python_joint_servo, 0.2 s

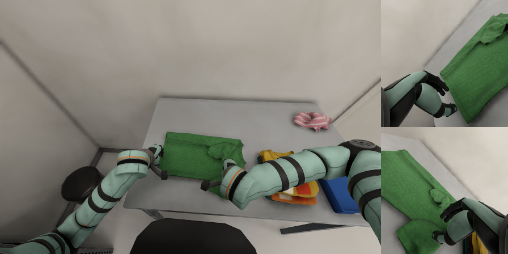R joints 65 42 -86 138 75 -133 165, 331 -99 79, -2 -1 -100, 98 -17 -1, 30, tips 13 18 104, 18 60 105, 3 61 105. L joints 10 25 -28 136 39 -115 75, 376 156 74, 4 0 -100, -100 4 -4, 30, tips 12 -18 105, 18 -60 105, 4 -60 105. Torso joints 269. Base. Camera 124 7 593, 64 6 -77, 8 -100 -1
right.servo_j([1.128, 0.739, -1.507, 2.405, 1.314, -2.328, 2.881])
right.gripper.move(0.030)
right.move_thumb(0.013, 0.018, 0.104)
right.move_index(0.018, 0.060, 0.105)
right.move_middle(0.003, 0.061, 0.105)
left.servo_j([0.178, 0.435, -0.488, 2.367, 0.686, -2.008, 1.318])
left.gripper.move(0.030)
left.move_thumb(0.012, -0.018, 0.105)
left.move_index(0.018, -0.060, 0.105)
left.move_middle(0.004, -0.060, 0.105)
torso.move(0.269)
base.move(0.000, 0.000, 0.000)

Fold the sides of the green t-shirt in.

right.servo_j([0.808, 0.612, -1.359, 2.402, 1.305, -2.751, 3.005])
right.move_index(0.018, 0.061, 0.105)
right.move_middle(0.004, 0.061, 0.105)
left.servo_j([0.119, 0.482, -0.552, 2.387, 0.544, -1.881, 1.321])
left.move_middle(0.004, -0.061, 0.105)
